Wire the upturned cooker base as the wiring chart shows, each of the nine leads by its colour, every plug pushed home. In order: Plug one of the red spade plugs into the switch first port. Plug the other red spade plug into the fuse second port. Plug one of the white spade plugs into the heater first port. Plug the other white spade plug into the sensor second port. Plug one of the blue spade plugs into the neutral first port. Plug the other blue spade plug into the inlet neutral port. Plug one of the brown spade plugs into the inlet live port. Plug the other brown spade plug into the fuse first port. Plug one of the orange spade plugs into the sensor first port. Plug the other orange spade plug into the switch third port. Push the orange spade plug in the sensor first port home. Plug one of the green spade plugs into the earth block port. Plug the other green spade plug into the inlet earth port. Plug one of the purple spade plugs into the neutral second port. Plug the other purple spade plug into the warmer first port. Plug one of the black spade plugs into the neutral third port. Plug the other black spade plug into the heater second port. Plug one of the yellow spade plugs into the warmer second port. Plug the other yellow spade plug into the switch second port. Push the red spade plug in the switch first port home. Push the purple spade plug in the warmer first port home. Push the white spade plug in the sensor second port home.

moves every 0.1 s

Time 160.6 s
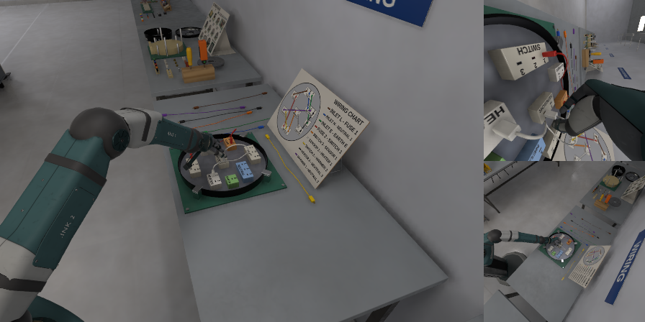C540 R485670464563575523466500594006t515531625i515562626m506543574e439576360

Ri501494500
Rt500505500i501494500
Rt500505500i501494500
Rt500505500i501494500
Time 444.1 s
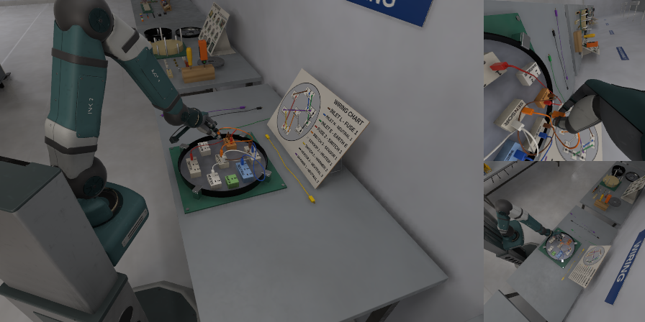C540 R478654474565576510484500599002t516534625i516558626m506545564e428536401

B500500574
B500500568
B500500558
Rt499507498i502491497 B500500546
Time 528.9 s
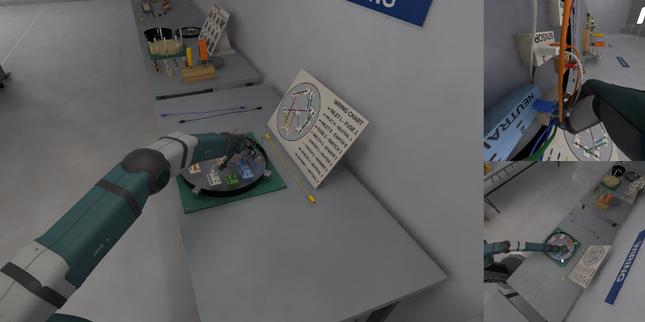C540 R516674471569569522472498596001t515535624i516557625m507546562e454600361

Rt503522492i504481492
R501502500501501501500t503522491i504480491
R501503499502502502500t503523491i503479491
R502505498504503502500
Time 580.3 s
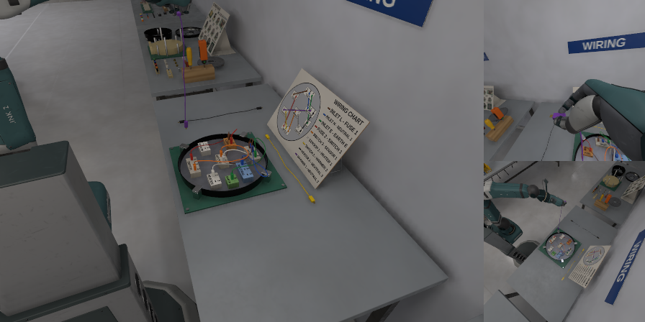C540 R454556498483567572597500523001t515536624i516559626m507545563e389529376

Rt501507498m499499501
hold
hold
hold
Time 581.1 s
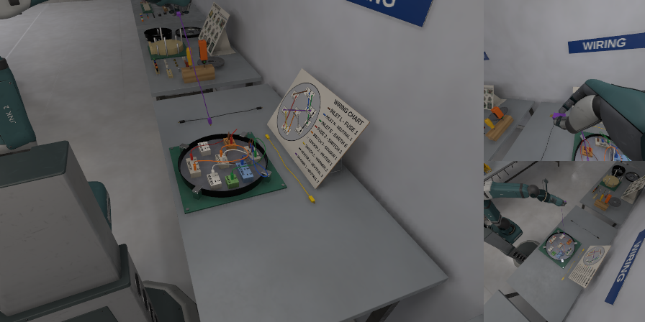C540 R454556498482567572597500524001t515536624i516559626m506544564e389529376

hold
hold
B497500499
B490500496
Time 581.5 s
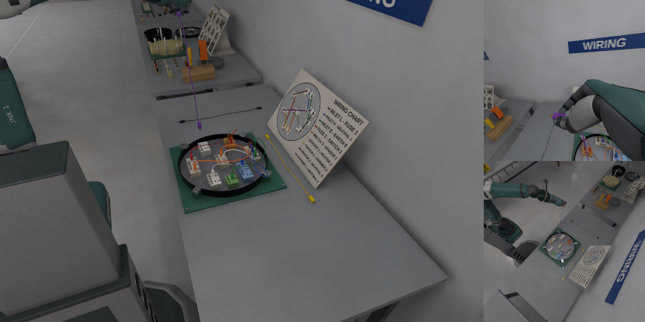C540 R454556498483567572597500524001t515536624i516559626m506544564e389529376

B481500492
B471500488
B462501485
B453501481
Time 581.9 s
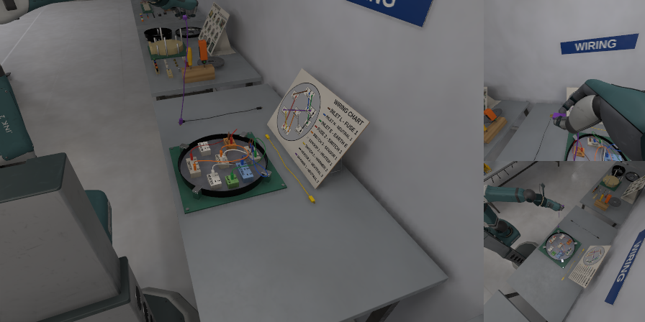C540 R462557486485567572598500521001t515536624i516559626m506544564e393529365

B446501480
B440501478
B435502475
B431502473
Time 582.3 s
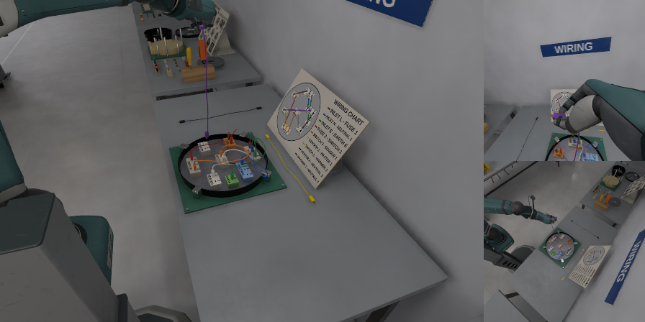C540 R478556458489567573599500514001t515536624i516559626m506544564e402529343

R501500499 B428502473
B427502473
B427502472
B428502473
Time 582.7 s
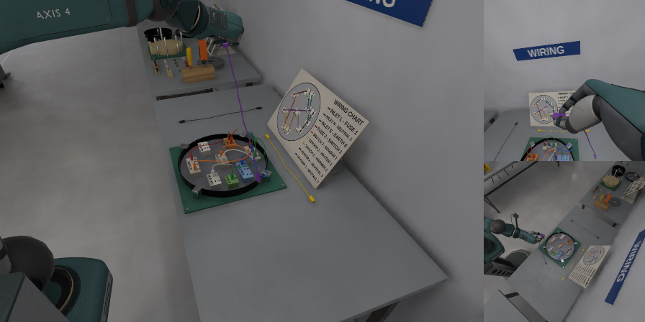C540 R495556423495567574600500506001t515536624i516559626m506544564e410529314

B430502474
B434502476
B439501478
B445501480
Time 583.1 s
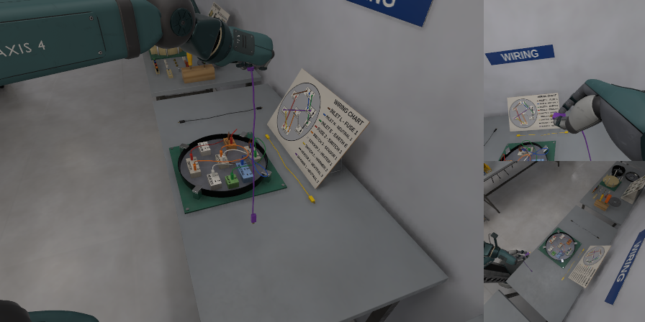C540 R509556389501567574600500499001t515536624i516559626m506544564e416529287

B453501482
R499500502 B461501484
B469500489
B479500493
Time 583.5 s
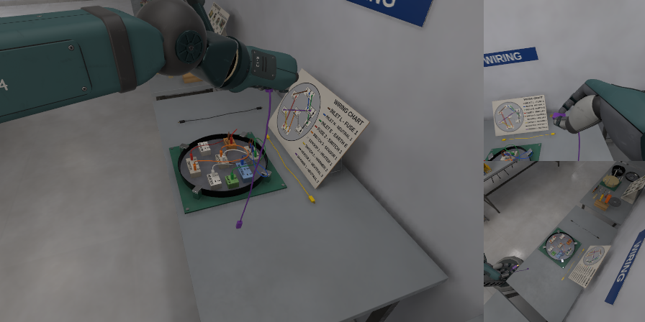C540 R515556368504567574600500495001t515536624i516559626m506544564e418529270

B489500496
hold
hold
hold
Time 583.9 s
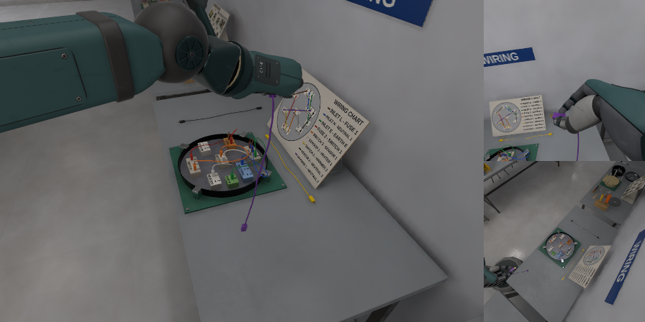C540 R516556365504567574600500494001t515536624i516559626m506544564e418529267

hold
hold
hold
hold
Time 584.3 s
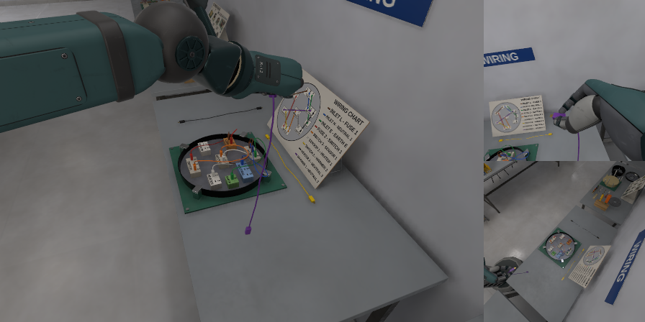C540 R516556365505567574600500494001t515536624i516559626m506544564e418529267

hold
hold
hold
Rt500507498m500500501
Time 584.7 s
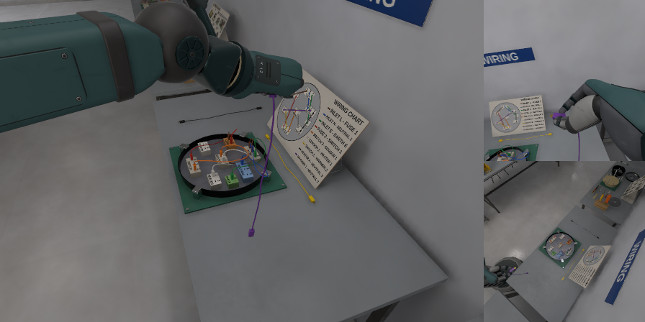C540 R516556365505567574600500494001t515536624i516559626m506544564e418529267

R498502497
R492507489
R486515480499501501500
R480528471496502505500i501492497
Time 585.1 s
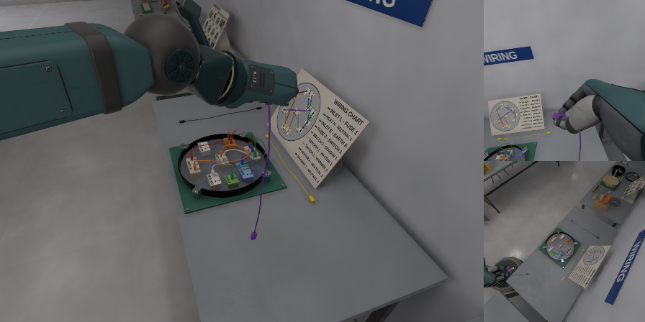C540 R513559360505567574600500493001t515536624i516559626m506544564e415529264

R478540470494502507500
R481547476495501505500t500509497i501490497m500500499
R485549485t501510497i502489497
R491549495501499498500t501512496i502488496m500501499
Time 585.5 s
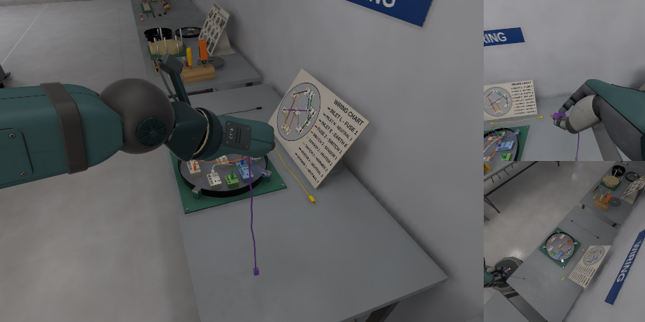C540 R505578350502571570599506491001t515536624i516559626m506544564e408530258

R494547503504498495500t501513496i502486495m500501499
R494546509504498495500t501515495i502485495
R492542514504496496500t501514495
R489537521502495498500t501513496i502487496
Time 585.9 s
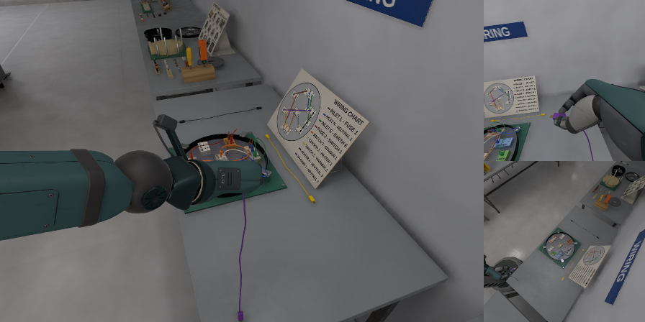C540 R503596354504567574600500495001t514536624i516559626m506545563e411530260

R486534526501494499500t501508497i501492497
R485532529500493500500t501507498
R483531529500493500500t501509497i501491497
R482531530500493500500t502511497i502490497
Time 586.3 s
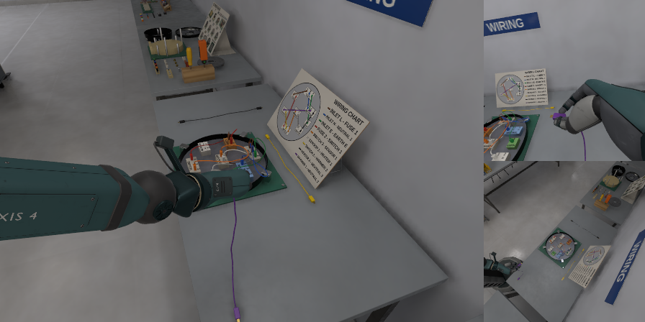C540 R497610365497567574600499504001t514536624i516559626m506545563e419529268

R481531532500492500500t502512496i502488496
R480529535500492500500t502513496i502487496
R478528538500492501500t501514495i502485495
R477527539500491501500t502515495
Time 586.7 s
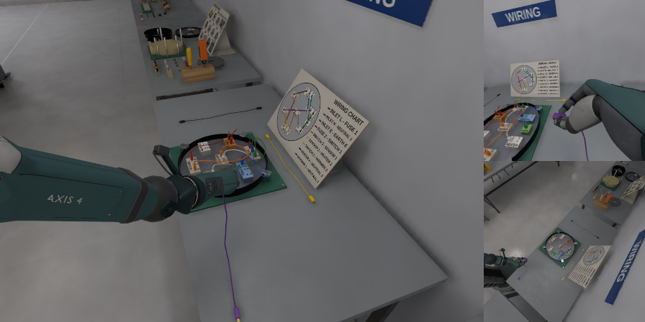C540 R489622378489567573599500516001t515536624i516559626m506545563e427531280

R476527540500491500500
R475528541501491500500
R475529542501492500500
R476530542501492500500
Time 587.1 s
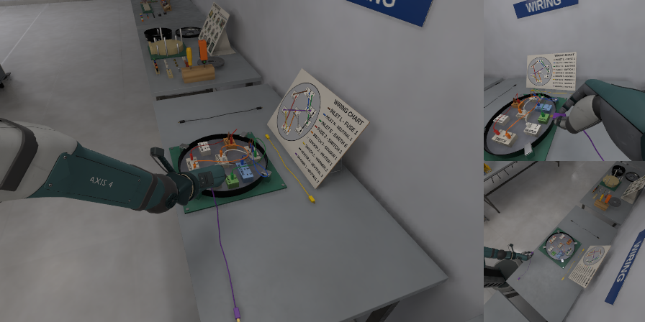C540 R479634395480567571596500528001t515536624i516559626m506545563e433537295

R476531542500492500500
R474531543500492500500
R473531544501492500500
R473530546501492500500
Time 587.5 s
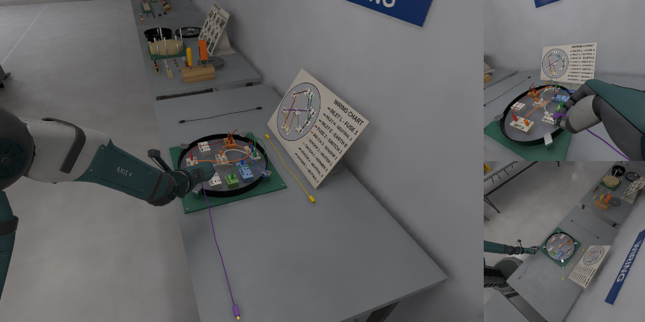C540 R468647412472567569592499538001t515536624i516559626m506545563e435546311

R473529548500493500500
R471527550500493500500
R471527549501493500500
R473529543501494500500
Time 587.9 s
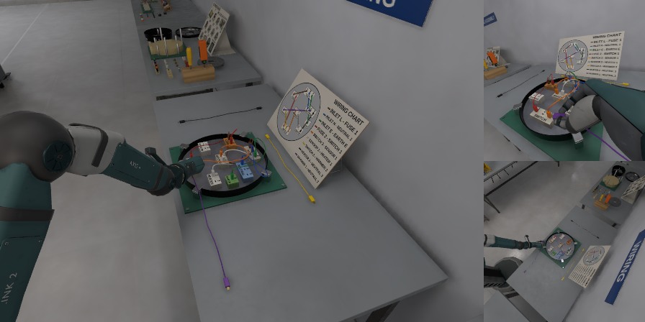C540 R457659432465567565588499548001t515536624i516559626m506545563e434559327

R478532533500495500500
R487534519
R495533507
R500527501t502514495
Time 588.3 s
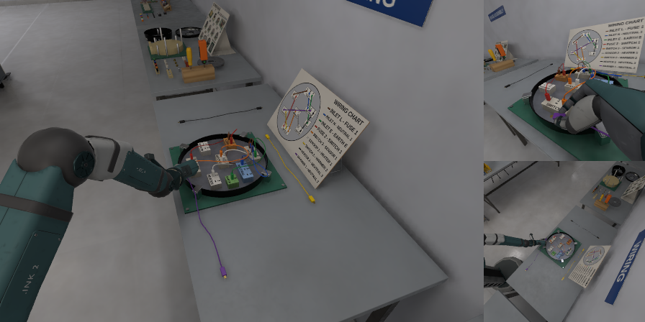C540 R450672441462567563585500552001t515536624i516559626m506545563e433572336

R501517500t501509497i502490497
R501508500t501506498i501493498
Rm500500501
Rt501507498
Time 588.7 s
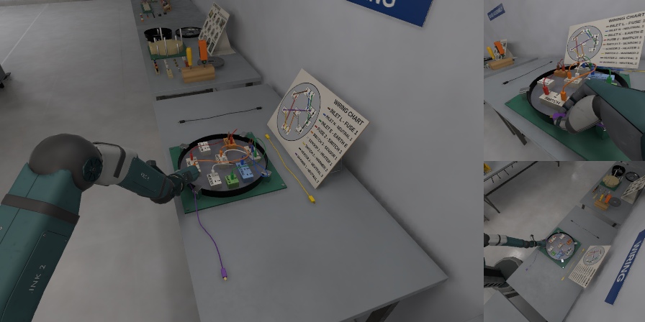C540 R451677441462567563585500552002t515536624i516559626m506545563e434575338

hold
hold
R500501499t501506498i501494498m500499501
R500503499t501505499i501495499m500499502
R500504500501500501500t501504499m500499503
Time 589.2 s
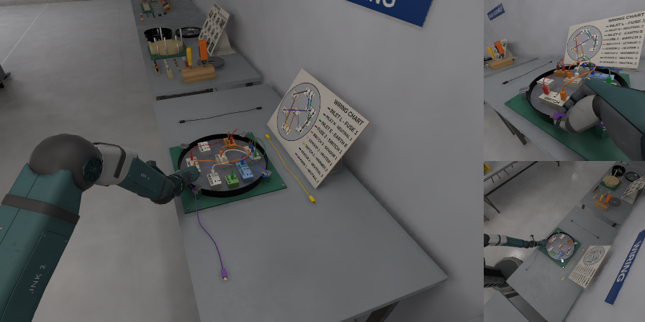C540 R451678441462567563585500552001t515535624i516559626m506544564e434575338

R500504500
R500505500500500500500m500500502
R500505500t500505499
hold
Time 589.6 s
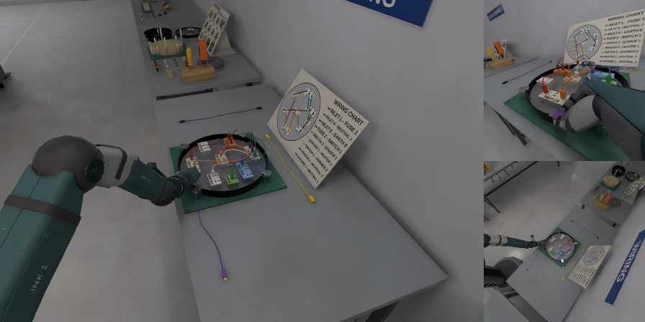C540 R451679441462567564586499552001t516535624i516559626m506544567e434577339

R500503500
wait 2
Rt499504499m500500501
Ri500496499
hold
Rm500500501
R500500500t499506498i501494498
R500491500t499512496i502488496
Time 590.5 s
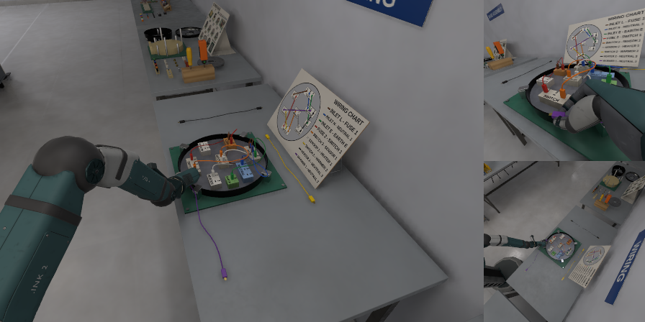C540 R451679441462567564586500552001t516535625i516559626m506544569e434577339

R501481500t500519493i503481493m500500498
R504471501499497494500t501515495i502485495m500500497
R510468503496493487500t501509497i501491497
R521473506493487476500m500500497
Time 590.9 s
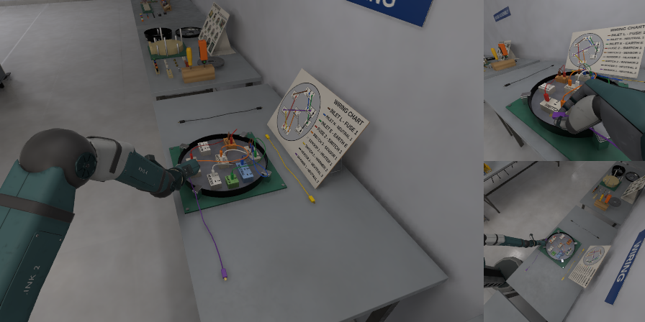C540 R453669441465571561583494556000t514536624i516559626m506544566e434570335

R530482507490482467500m500500497
R537487507488479462500
R540489507487478461500t501512497i502488496m500501498
R544490506487478460500t502514496i503486495
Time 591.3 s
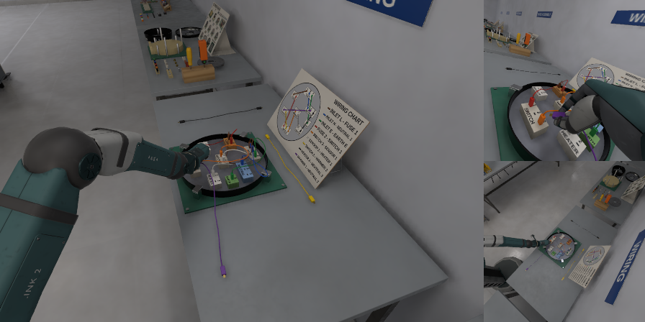C540 R468664443492591541554469578001t515536624i516559626m506544563e438569333

R546491505486478460500t502515495i503485494
R548491504486478461500t502517493i503483493
R548492504485478461500t502519492i502481492
R549493503484478462500t502520492
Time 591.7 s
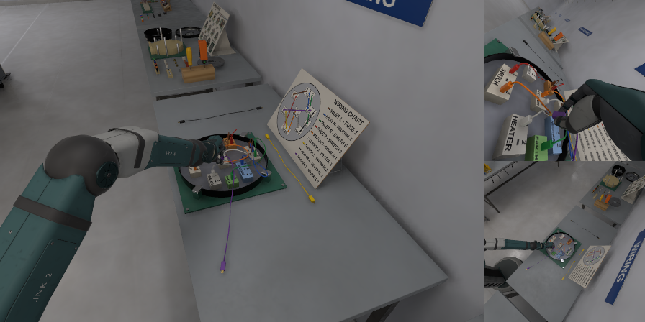C540 R488660445534590526508470595000t515536624i516558625m506545563e444574334

R546497503485479464500
R535508502489485473500
R522520501493491483500
R511528500497496492500
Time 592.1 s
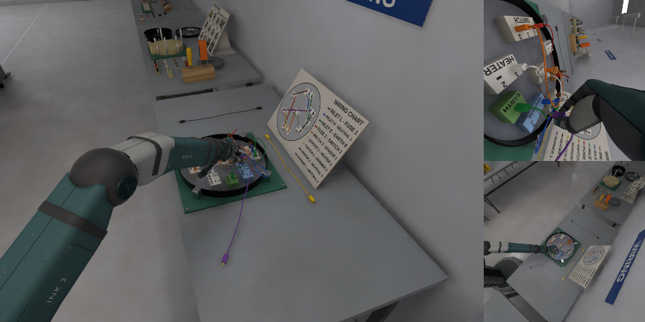C540 R504663446561576522478489597000t515536624i516558625m506545563e449581336

R504529502t502517494i503483494
R501521508500499500500t502511497i502489497
R501511514t501509497i501491497
R501504514
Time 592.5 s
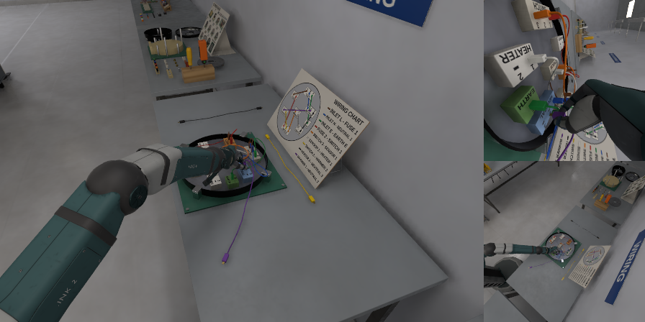C540 R505671449562575523476491597001t515536624i516559626m506545563e450590339

R500501511t501509497
Ri502489497
hold
hold
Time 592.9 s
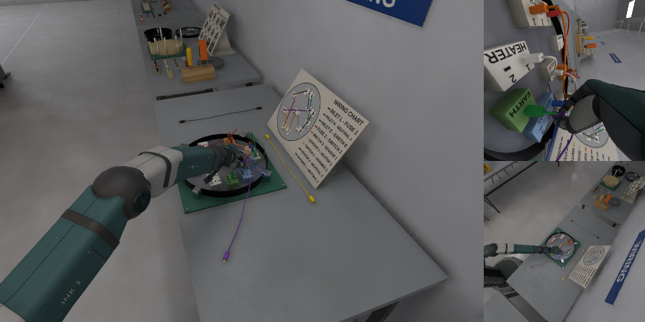C540 R506672451562575523476491597001t515536624i516559626m506545563e450594340

hold
hold
R502499495499500500500
R503499489498501501500
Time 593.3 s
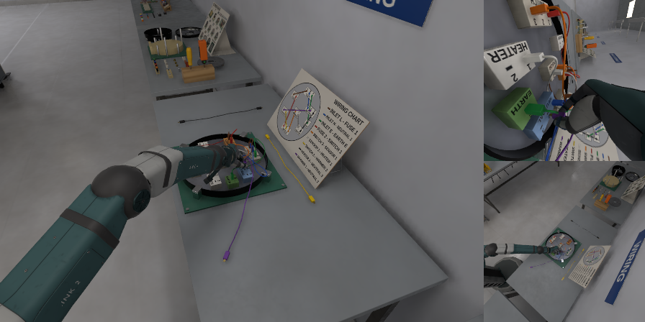C540 R506672450562575522476491597001t515536624i516559626m506545563e450593340

R503501488498501501500
R501503492498501501500
R500504501
R499502508
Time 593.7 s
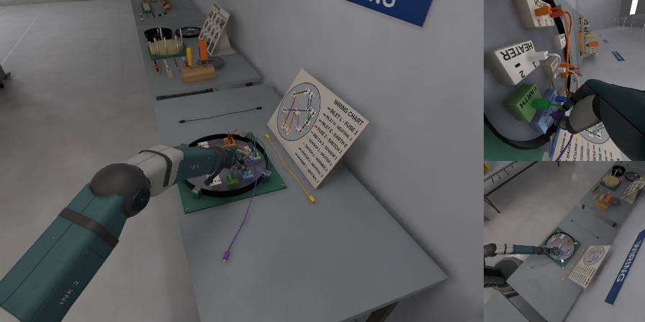C540 R506673448561576520477493597001t515536624i516559626m506545563e450591339

R498501511500499500500
R497499511
hold
hold
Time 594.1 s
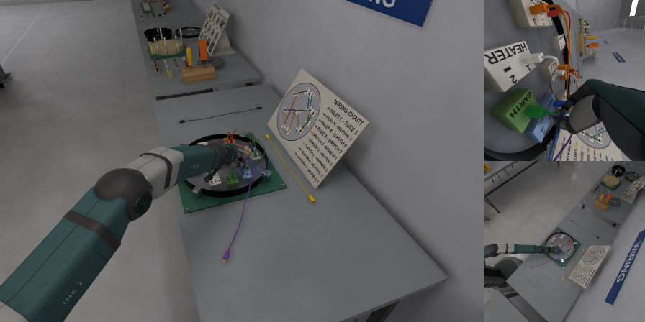C540 R506673452561576521476493597001t515536624i516559626m506545563e450596340

R500500500500500500500
hold
hold
R500500500501500500500
R500500500502501500500
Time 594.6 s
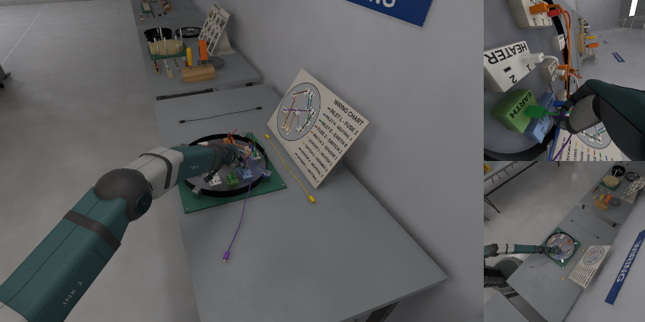C540 R506673452561576521476492597001t515536624i516559626m506545563e450596340

R500503500
R500506500
hold
R500503500500500500500t501511497i501489496
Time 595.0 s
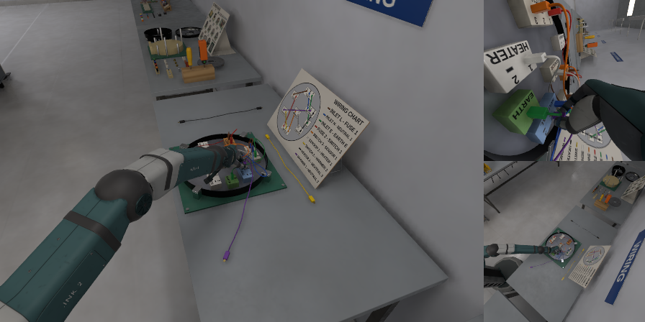C540 R506674452561576522476491597001t515536624i516559626m506545563e450596340

Rt502513496i502487495
Rt502515495i503485494
Rt502517495i503483494
Rt503519494i503482493
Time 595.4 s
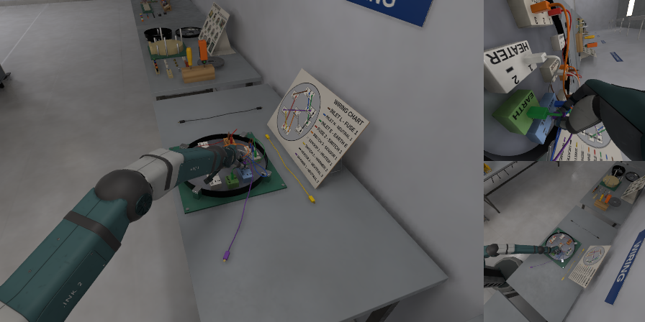C540 R506674452561576522476491597001t514536624i516558626m506545563e450596340

Rt503520493i503480492
Rt503520492
Rt503522492i503478491
R500503499501501501500t503522491i502477490
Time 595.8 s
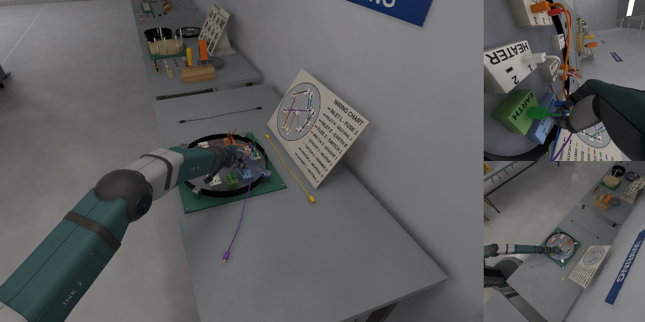C540 R505674452561576522477490597000t514537624i518558626m506545563e450596340

R500504498503502502500
R500505498504503503500t504522491
R501506498505504503500
R501508498505503503500
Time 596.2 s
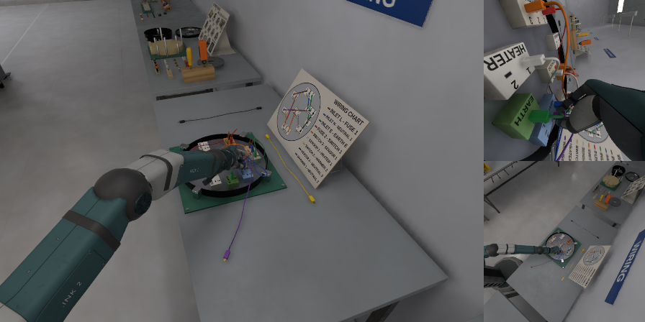C540 R505674452559576525481483597000t512538624i520558626m506545563e450595340

R501509498505503503500
R501510498504503503500
R501511498503502503500
R501510498
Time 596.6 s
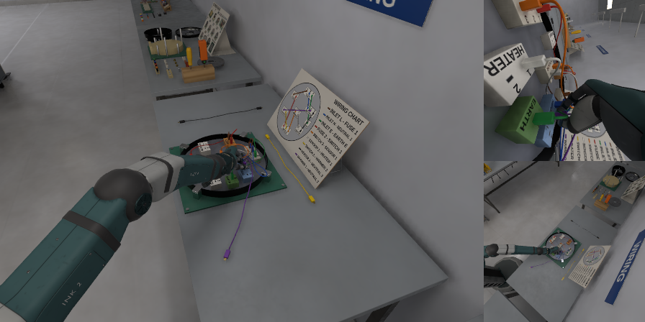C540 R505675452558577528485476596000t509540623i520558626m506545563e450595340

hold
hold
hold
hold
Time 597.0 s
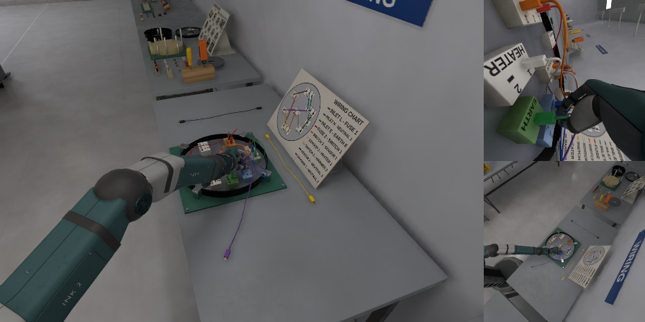C540 R505675452558576529485475596000t509540622i520559626m506545563e450595340

R500505499t508516494i500478490m500500501
R500503500t508506498i499486494m500499505
Rt507495501i497499498m500501507
R501502501498499499500t507493502i499504500m500499509
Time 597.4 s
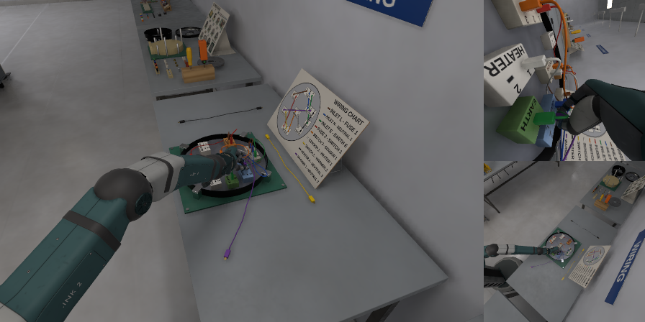C540 R505675451558577528485476596002t511535624i517558625m507545568e450595340

R500500502492493491500t507494501i498505500
R499497503487488484500t505496501i499505501
R499497502490490487500t503498500i499506500m500500502
R500499501t499500500i499506501
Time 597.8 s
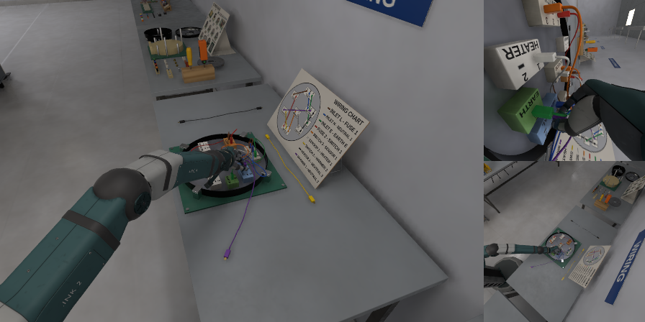C540 R505674452566571526471492595007t517530625i516560625m507544573e450595340

R501500501499499499500t498501500
Ri498505501
Ri499505501
R500500500
